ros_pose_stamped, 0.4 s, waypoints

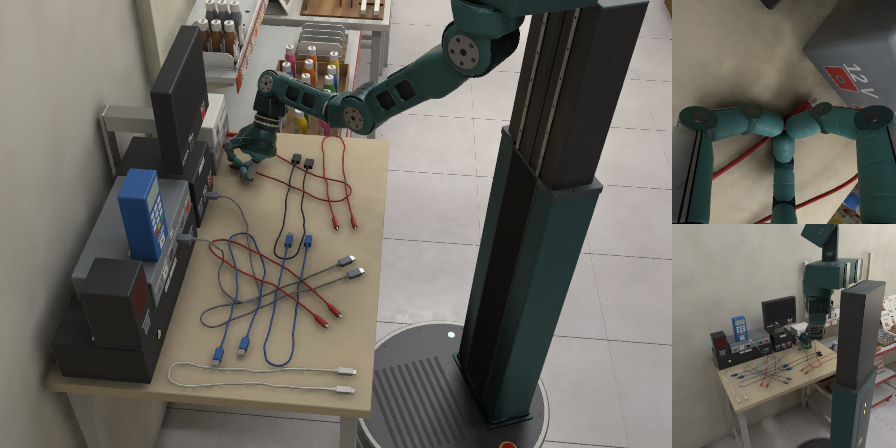R 456 -400 3, 37 -27 -89, -15 -96 23, 5, tips 0 -10 136, 10 6 133, -9 5 136. Base. Camera 654 1071 1220, -21 -69 -69, -96 28 1
pose: {position: {x: 0.4564, y: -0.3999, z: 0.0031}, orientation: {x: 0.970, y: -0.050, z: 0.198, w: 0.130}}
gripper: {position: 0.0045}
thumb: {thumb_x: 0.0000, thumb_y: -0.0100, thumb_z: 0.1363}
index: {index_x: 0.0100, index_y: 0.0058, index_z: 0.1326}
middle: {middle_x: -0.0088, middle_y: 0.0051, middle_z: 0.1364}
base: {forward: 0.0000, left: 0.0000, turn_left: 0.000}

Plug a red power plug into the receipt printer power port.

pose: {position: {x: 0.4518, y: -0.3966, z: 0.0121}, orientation: {x: 0.971, y: -0.051, z: 0.196, w: 0.127}}
gripper: {position: 0.0000}
thumb: {thumb_x: 0.0000, thumb_y: -0.0027, thumb_z: 0.1314}
index: {index_x: 0.0051, index_y: 0.0026, index_z: 0.1309}
middle: {middle_x: 0.0011, middle_y: -0.0009, middle_z: 0.1295}
base: {forward: 0.0001, left: 0.0000, turn_left: 0.000}
